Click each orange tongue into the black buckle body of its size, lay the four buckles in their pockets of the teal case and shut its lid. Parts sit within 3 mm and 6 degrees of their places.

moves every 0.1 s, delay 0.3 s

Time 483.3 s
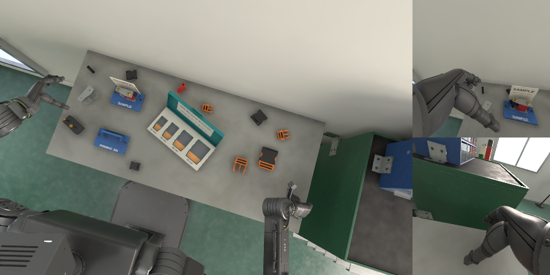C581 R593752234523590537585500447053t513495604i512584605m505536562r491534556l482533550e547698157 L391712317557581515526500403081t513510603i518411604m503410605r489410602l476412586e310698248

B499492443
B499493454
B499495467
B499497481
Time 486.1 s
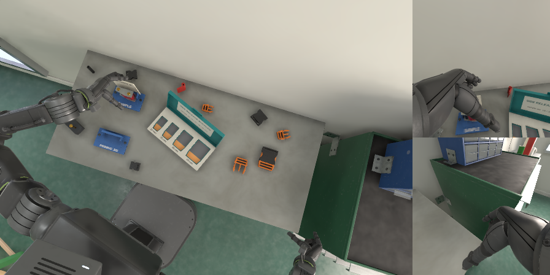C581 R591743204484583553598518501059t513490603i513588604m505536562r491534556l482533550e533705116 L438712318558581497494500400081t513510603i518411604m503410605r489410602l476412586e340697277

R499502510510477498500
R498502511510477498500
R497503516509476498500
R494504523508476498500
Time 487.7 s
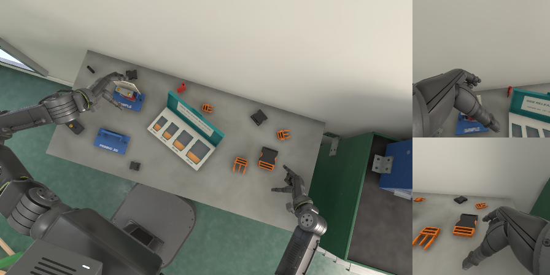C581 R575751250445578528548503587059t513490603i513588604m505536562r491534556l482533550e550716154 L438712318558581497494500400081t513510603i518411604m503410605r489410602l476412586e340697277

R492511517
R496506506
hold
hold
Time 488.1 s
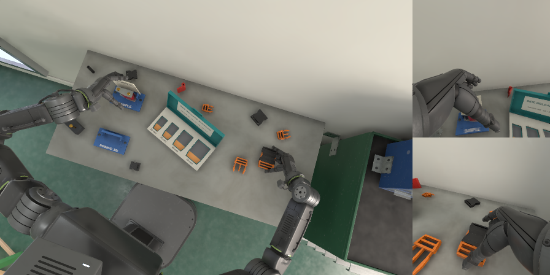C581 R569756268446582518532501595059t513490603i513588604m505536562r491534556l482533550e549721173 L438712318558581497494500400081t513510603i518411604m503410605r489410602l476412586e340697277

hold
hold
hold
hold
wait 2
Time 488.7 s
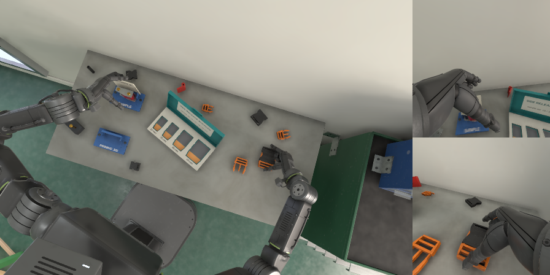C581 R568758270447583517531500595059t513490603i513588604m505536562r491534556l482533550e549722175 L438712318559581496494500400081t513510603i518411604m503410605r489410602l476412586e340697277

R500507499
R500513499
R500513499
hold
R499503500
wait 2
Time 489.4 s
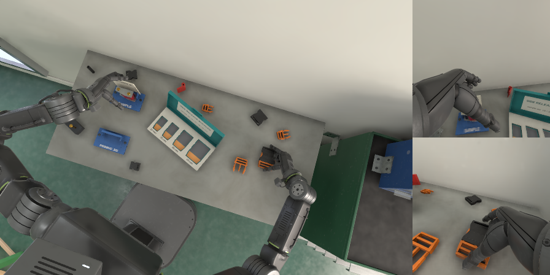C581 R568761270447583517531500595060t513490603i513588604m505536562r491534556l482533550e548723176 L438712318559581496494500400081t513510603i518411604m503410605r489410602l476412586e340697277

hold
R500499499t500505501i500495501
R501499499t500510501
Rt500505501i500498500
Rt500514503i499491502r500500499l500500499
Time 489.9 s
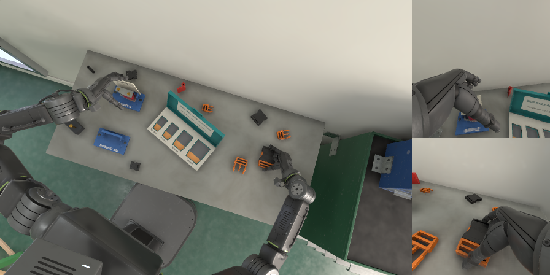C581 R568762270447583517531500595060t513489603i513588604m505536562r491534556l482533550e548723176 L438712318559581496494500400081t513510603i518411604m503410605r489410602l476412586e340697277

Rt500527503i500476503m500500498r500500497l500500498
Rt501543500i501462500m500500497
Rt502546499i502459499l501500498
Rt502547498i501461498m500500497r500500498l501500498
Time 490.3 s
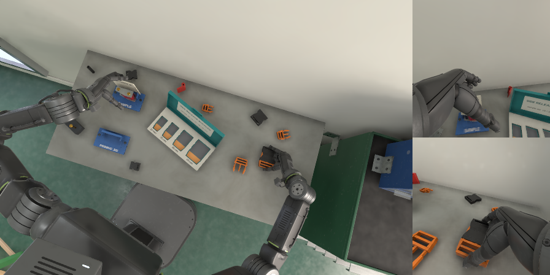C581 R568762270447583518531500595056t513491603i513584605m505536562r491534556l482533550e548723176 L438712318559581496494500400081t513510603i518411604m503410605r489410602l476412586e340697277

Ri501461498m500500497r500500498
Ri501461498r500500498l500500498
Rt503545498i502461498m500500497r500500498l500500498
Ri502461498r500500498
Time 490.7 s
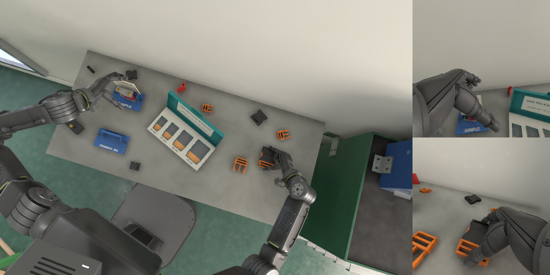C581 R568761270447583518531499595053t512493604i514582606m505536559r491534553l483533547e548723176 L438712318559581497494500400081t513510603i518411604m503410605r489410602l476412586e340697277

Ri502461498m500500498r500500498l500501498
Ri501461498m500501498r500501498
R499499499t502541499i500465499r500501498l500501498
R497489498t502531502i499475502m500500498r500501498
R493477495499501499500t502521503i499486502m500500498r500501498l500501498
R480470485500504498500t502518503i500489502m500501498l500501499
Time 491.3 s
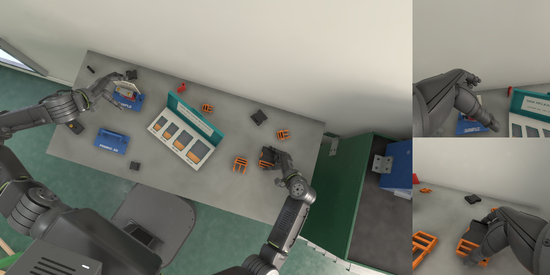C581 R568761270447583518531499595053t513493604i514582606m505537554r492534549l482534544e548723176 L438712318559581496494500400081t513510603i518411604m503410605r489410602l476412586e340697277

R463471475500506498500t500505500i500499500m500501499r500501499
R449477466501508498500m500501501r500501500
R439484463501508498500t499485497i500515497m500499511r500498509l501498508
R434489464501508498500t499487498i500514498r500498509
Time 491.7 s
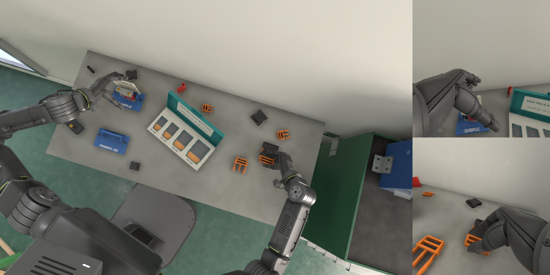C581 R565755268449584519533499594028t514512607i513567608m505538551r492535546l482535542e549722172 L438712318559581496494500400081t513510603i518411604m503410605r489410602l476412586e340697277

R431492469500508498500t499497499i500503499m500499506r500499506l500499505
R428493482500509499500t500494499i500503499m500500503r500500502l500500501
R428493496500509498500t500495499r500500501l500500501
R431493514501509498500
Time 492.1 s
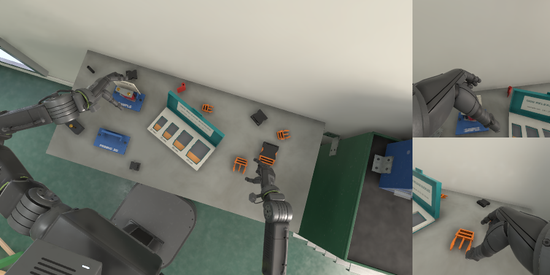C581 R546750257454586524543497590045t513501605i513580606m505536561r492534554l482533549e549717152 L438712318559581496494500400081t513510603i518411604m503410605r489410602l476412586e340697277

R435493529501509497500
R439493539501510497500
R442496544501509497500
R447504542500509497500
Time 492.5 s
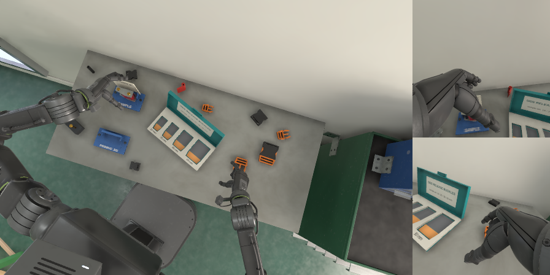C581 R526748255459587528550496586049t513497604i513581606m505536562r492534555l482533550e545722149 L438712318558581496494500400081t513510603i518411604m503410605r489410602l476412586e340697277

R454514537500508498500e463530551
R468521524
R483524512501503499500
R494518503
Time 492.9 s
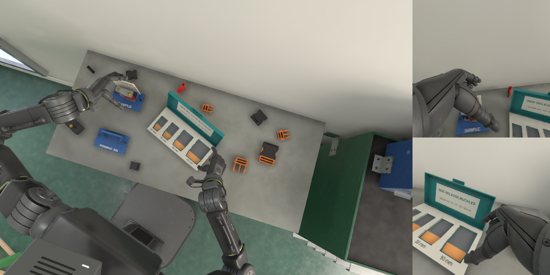C581 R505748270466588533560494580050t513496604i513582606m505536563r492534555l482533550e533739169 L438712318558581496494500400081t513510603i518411604m503410605r489410602l476412586e340697277

hold
hold
hold
hold
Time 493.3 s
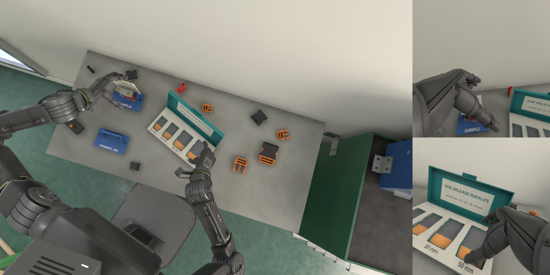C581 R499755275468588534563493577050t513496604i513582606m505536563r492534555l482533550e526744176 L438712318559581496494500400081t513510603i518411604m503410605r489410602l476412586e340697277

hold
R501501500498501502500
R501503501497501503500
R501505502497501503500
R501506501
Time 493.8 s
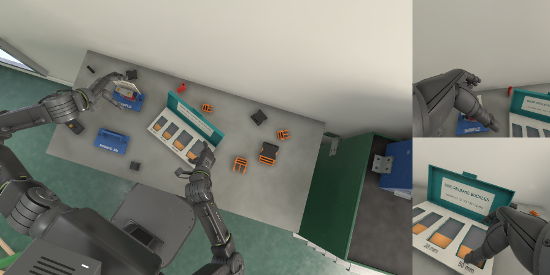C581 R499756275468588534563493577050t513496604i513582606m505536563r492534555l482533550e525744175 L438712318559581496494500400081t513510603i518411604m503410605r489410602l476412586e340697277

R500505500
hold
R500502498
R499501498
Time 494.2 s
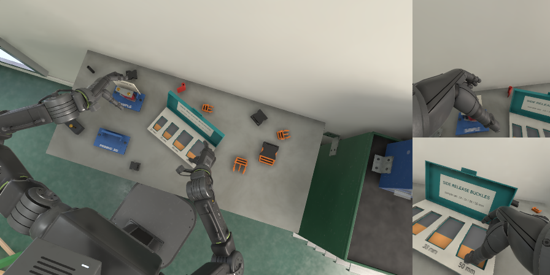C581 R499757276466588532564497577050t513496604i513582606m505536563r492534555l482533550e525744177 L438712318559581496494500400081t513510603i518411604m503410605r489410602l476412586e340697277

R499500497
R498500497500500501500
R499500498498500502500
R500501499496500504500
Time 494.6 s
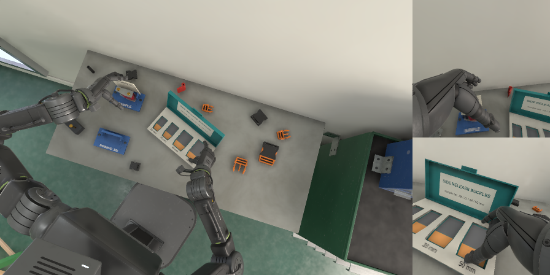C581 R499758276466588532564497577050t513496604i513582606m505536563r492534555l482533550e525745176 L438712318559581496494500400081t513510603i518411604m503410605r489410602l476412586e340697277

R501501500496500504500
R501501501496500503500
hold
R500500501
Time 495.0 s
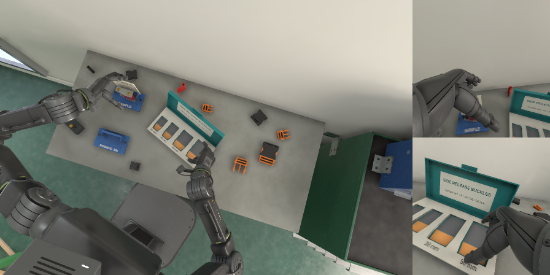C581 R499759275463588530564501577050t513496604i513582606m505536563r492534555l482533550e525745177 L438712318559581496494500400081t513510603i518411604m503410605r489410602l476412586e340697277

hold
R499500500
R500500499502500501500
R501500498503500503500
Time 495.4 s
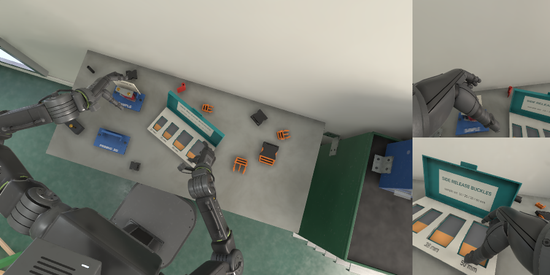C581 R499759276462588527564504577050t513496604i513582606m505536563r492534555l482533550e525744178 L438712318559581496494500400081t513510603i518411604m503410605r489410602l476412586e340697277

R501500498
hold
hold
hold
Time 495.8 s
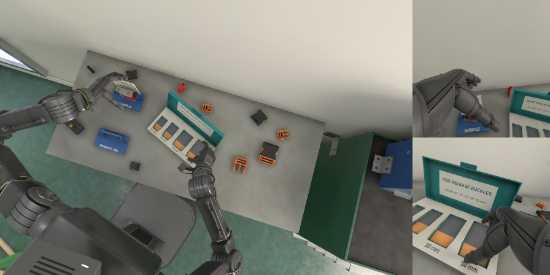C581 R499759276460587529564504577050t513496604i513582606m505536563r492534555l482533550e525745178 L438712318559581496494500400081t513510603i518411604m503410605r489410602l476412586e340697277

Rt499495500
Rt499494499
Rt499493499
Rt499492498
Rt499492497
Rt499495498
hold
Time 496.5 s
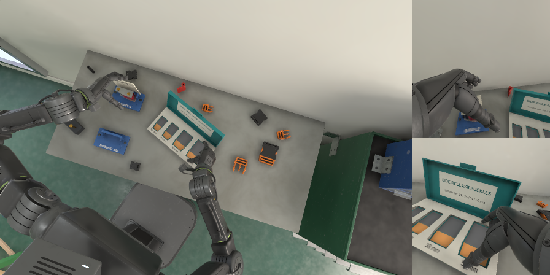C581 R499759276459587529564504577057t512489603i513582606m505536563r492534555l482533550e525745177 L438712318559581496494500400081t513510603i518411604m503410605r489410602l476412586e340697277

hold
hold
R500489499501498500500t502506502i500507498
R501476498501495500500e514490506
R507460495502491501500e534475507
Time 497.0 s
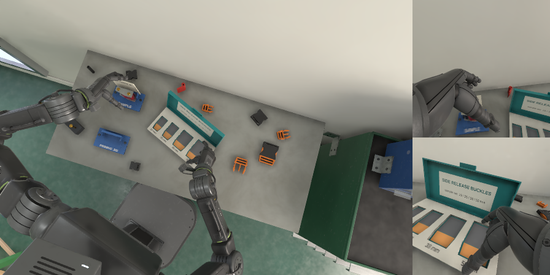C581 R499759276459587529564504577063t511483601i513582606m505536563r492534555l482533550e525745177 L438712318559581496494500400081t513510603i518411604m503410605r489410602l476412586e340697277

R514451490502488501500t501503501e551459502
R528455479502487501500t500501501i500501500e555453484
R539465470502489501500e548454465
R548478462502491501500
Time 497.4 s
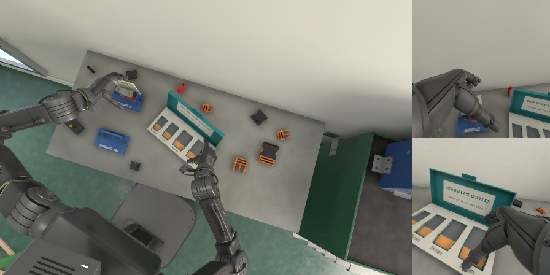C581 R499751276457586528559503581061t513489603i513588604m505536563r492534555l482533550e529742178 L438712318559581496494500400081t513510603i518411604m503410605r489410602l476412586e340697277

R553488460502493502500e526462441
R556495461501493501500e519462442
R559498466501494501500
R562499478501494501500
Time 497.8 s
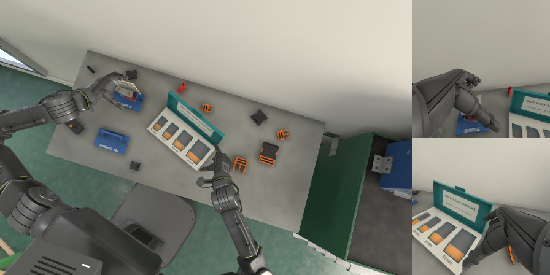C581 R512740266453585525549502587061t513489603i513589604m505536563r492534555l482533550e545727170 L438712318559581496494500400081t513510603i518411604m503410605r489410602l476412586e340697277

R565499491501494501500
R565499507501494501500
R563499519501495500500
R559500529501495500500
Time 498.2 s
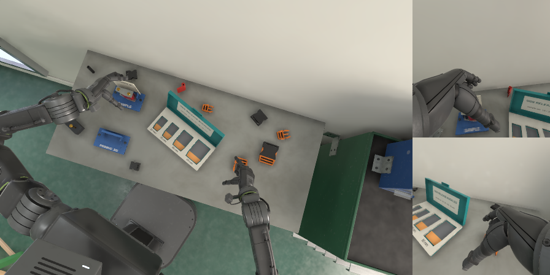C581 R528740257451584522543502590061t513489603i513589604m505536563r492534555l482533550e551715152 L438712318559581496494500400081t513510603i518411604m503410605r489410602l476412586e340698277

R556503534501495500500
R552510536501495500500
R547520533501496500500
R535534526
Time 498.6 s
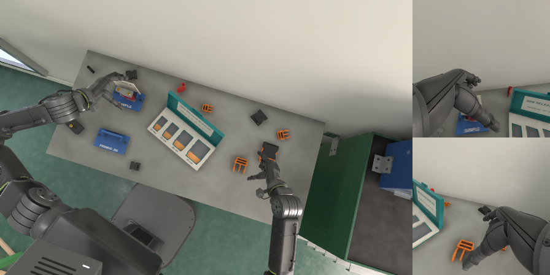C581 R552740263448583519537501593061t513489603i513589604m505536563r492534555l482533550e552714158 L438712318559581497494500400081t513510603i518411604m503410605r489410602l476412586e340698277

R522544517500498499500
R510542508
R503534503
R500521500
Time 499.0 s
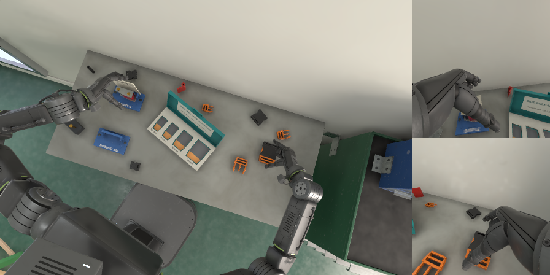C581 R567747273446582518532500595061t513489603i513589604m505536563r492534555l482533550e552717175 L438712318558581497494500400081t513510603i518411604m503410605r489410602l476412586e340698277

R499511499
hold
hold
hold
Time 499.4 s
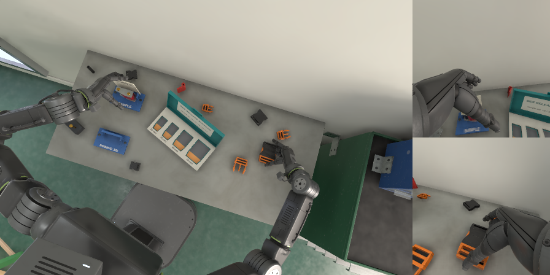C581 R569757274447583517531500595061t513489603i513589604m505536563r492534555l482533550e549721180 L438712318559581497494500400081t513510603i518411604m503410605r489410602l476412586e340697277

hold
R499507500
R498513500
R498513500
hold
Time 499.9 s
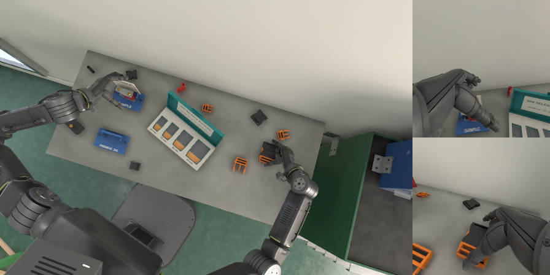C581 R569758274447583517532500595061t513489603i513589604m505536563r492534555l482533550e549721180 L438712318559581496494500400081t513510603i518411604m503410605r489410602l476412586e340697277

R499503499500501500500
hold
hold
hold
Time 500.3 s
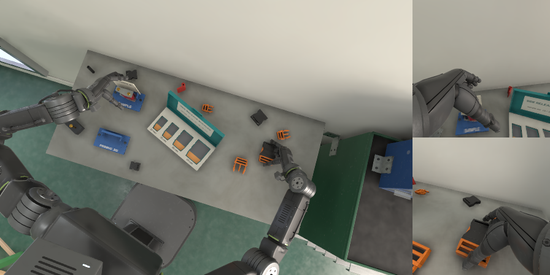C581 R569762275447583517532500595061t513489603i513589604m505536563r492534555l482533550e548722181 L438712318559581496494500400081t513510603i518411604m503410605r489410602l476412586e340697277

R500499499t500506501i500495501
R501499499t500502501i500490502
Rt500505502i500497501m500500499
Rt500510503i500494502m500500498r500500498l500500498
Rt500517504i500489503m500500497
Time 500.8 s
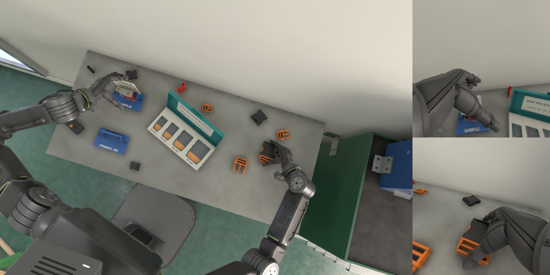C581 R568762275447583518532501595058t513491603i513586605m505536563r492534555l482533550e548723181 L438712318559581496494500400081t513510603i518411604m503410605r489410602l476412586e340697277

Rt500515503i500486503m500500497r500500497
Rt499516503i500483503m500500497l501500498
Rm500500497r500500498
Rr500500498l501500498
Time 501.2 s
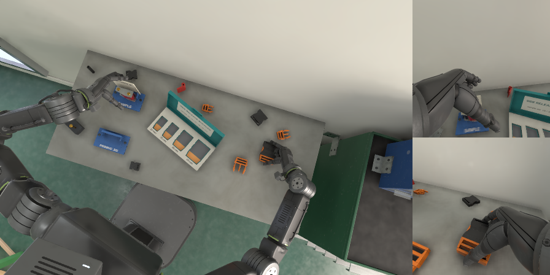C581 R569762275447583518532500595055t513493604i513586605m505536561r492534554l482533548e548722181 L438712318559581497494500400081t513510603i518411604m503410605r489410602l476412586e340697277

Rt500516503i500485503m500500497r500500498l500500498
Rr500500498
Rm500500498r500500498l500500498
Rm500501498r500501498
Rl500501499
R499497499t500511502i500489502m500501498r499501499l500501499
R497486499500501500500t499515503i500485503r499501499
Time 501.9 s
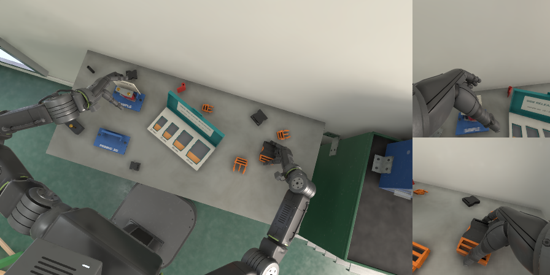C581 R569762275447583518532500595055t513493604i513585605m505537555r492533549l482533544e548722181 L438712318559581496494500400081t513510603i518411604m503410605r489410602l476412586e340698277

R494471499501503499500t500517503l500501499
R490452499501505498500r500501499
R487440498501507497500r500501499
R483432498501508498500
R477433498501508498500t501518503
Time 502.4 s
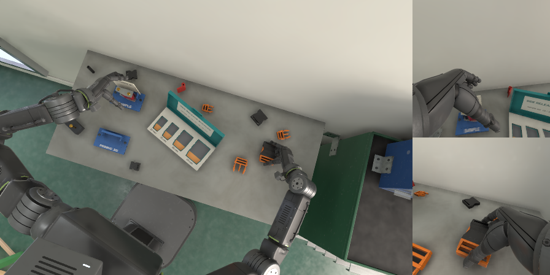C581 R568758275448583519534500594056t512492604i513583606m505538552r491535548l482534543e548722179 L438712318559581496494500400081t513510603i518411604m503410605r489410602l476412586e340698277

R465440499500508498500
R453451499500508497500e507485492
R441466499500508497500
R433480499500508498500
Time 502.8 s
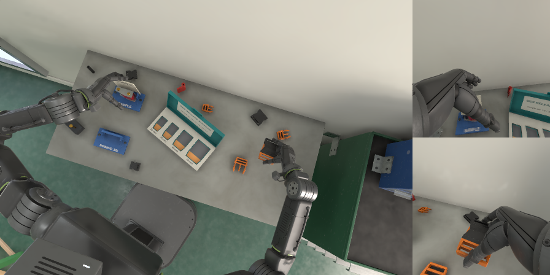C581 R563738275452585524542498591056t512492604i513583606m505538552r491536547l482535543e552716173 L438712318559581496494500400081t513510603i518411604m503410605r489410602l476412586e340697277

R429490500501507499500
R428496500501507499500
R427499500500506498500e494511521
R428504500500506498500e497503525
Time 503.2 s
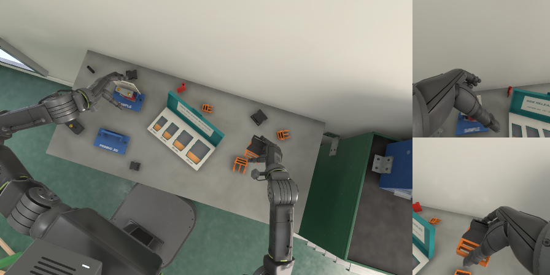C581 R546725275458587528550496586055t513492604i513583606m505538552r491536547l482535543e554713171 L438712318559581496494500400081t513510603i518411604m503410605r489410602l476412586e340697277

R431514500500506498500e499498527
R438527499500506499500e498498526
R449542499500505499500e493508519
R461553499500504499500e487519511
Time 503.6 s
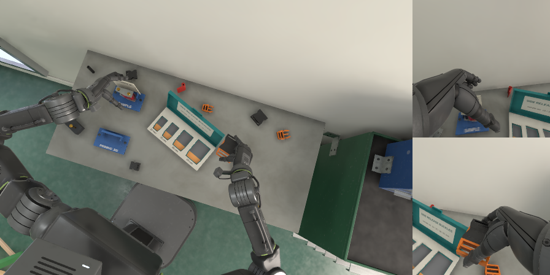C581 R523725275463587531557495582055t513492604i513583606m505538552r491536547l482535543e552716177 L438712318558581496494500400081t513510603i518411604m503410605r489410602l476412586e340697277

R473559499500503499500
R481558498
R487548498500501500500t501518503
R491535498500501500500
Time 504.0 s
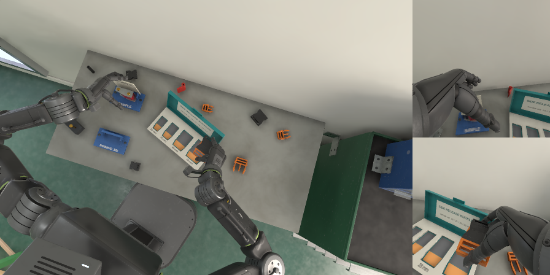C581 R505737276467588533562494578055t513492604i513583606m505538552r491536547l482535543e550718184 L438712318558581496494500400081t513510603i518411604m503410605r489410602l476412586e340697277

R495519498
hold
R500502499
hold
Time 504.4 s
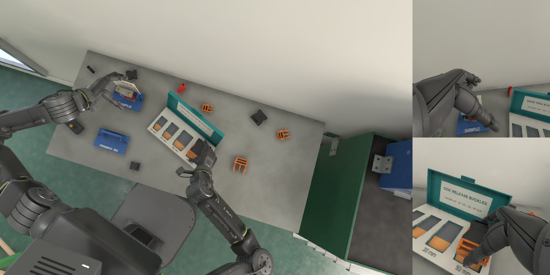C581 R500754276468588534563494577055t513492604i513583606m505538552r491536547l482535543e544726182 L438712318559581496494500400081t513510603i518411604m503410605r489410602l476412586e340697277

hold
R501501499501500499500
R501503499502501498500
R501505499
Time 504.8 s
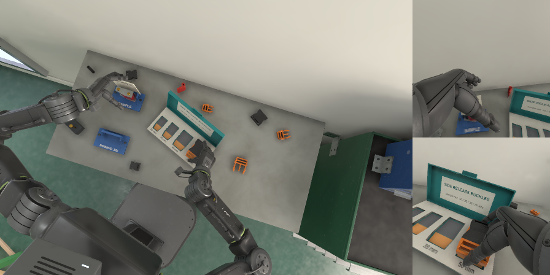C581 R499756276468588534563494577055t513492604i513583606m505538552r491536547l482535543e544728182 L438712318559581496494500400081t513510603i518411604m503410605r489410602l476412586e340697277

R500506499
R500506499501500499500
R500504499i500487502
hold
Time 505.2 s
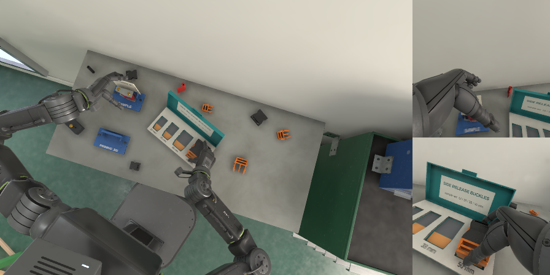C581 R499757276469588535564492576055t513492604i513583606m505538552r491536547l482535543e543728181 L438712318559581496494500400081t513510603i518411604m503410605r489410602l476412586e340697277

R500500498
R499500497
R498500497
R499501498498500502500
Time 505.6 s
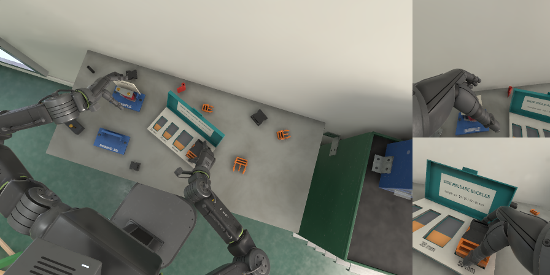C581 R499759276470588536564491576055t513492604i513583606m505538552r491536547l482535543e542729181 L438712318559581496494500400081t513510603i518411604m503410605r489410602l476412586e340697277

R499501499496500504500
R500501500495500504500
R500501500496500503500
R500500501t500518503e503496505
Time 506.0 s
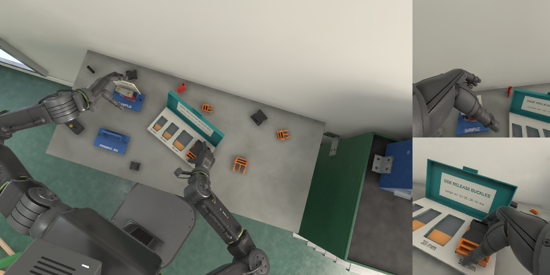C581 R499759275469588535564492576055t513492604i513583606m505538552r491536547l482535543e542729181 L438712318559581496494500400081t513510603i518411604m503410605r489410602l476412586e340697277

hold
R499499501
Ri500488502
R500500499501500502500
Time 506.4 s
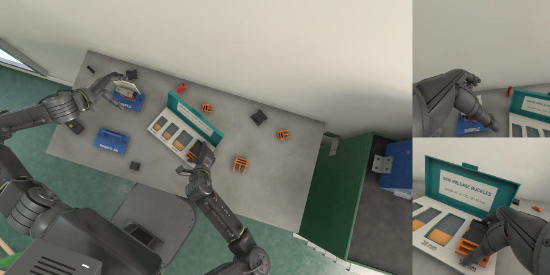C581 R499760276466589531564497577055t513492604i513583606m505538552r491536547l482535543e543729182 L438712318559581496494500400081t513510603i518411604m503410605r489410602l476412586e340697277

R501500499503500503500
R501500498
hold
hold
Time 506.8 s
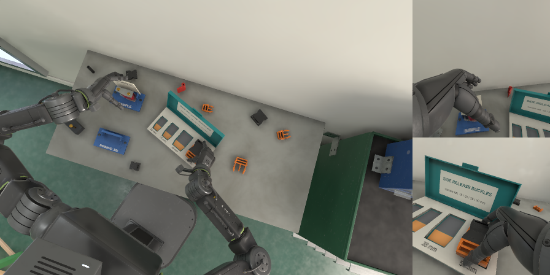C581 R499760276465588532564498577055t513492604i512583606m505538552r491536547l482535543e543728183 L438712318559581496494500400081t513510603i518411604m503410605r489410602l476412586e340697277

hold
Rt499495498i500500501l501500500
Rt498487494
Rt498487494
hold
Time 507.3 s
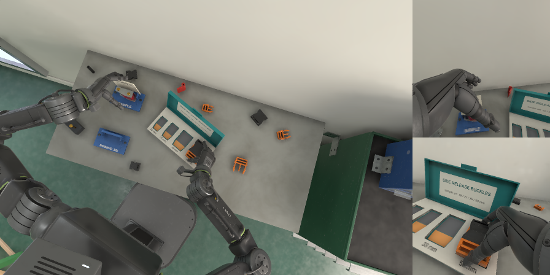C581 R499760276464587533564497577055t513492604i513583606m505538552r491536547l482535543e543728181 L438712318559581496494500400081t513510603i518411604m503410605r489410602l476412586e340697277

Rt500499500
Rt501503502
hold
hold
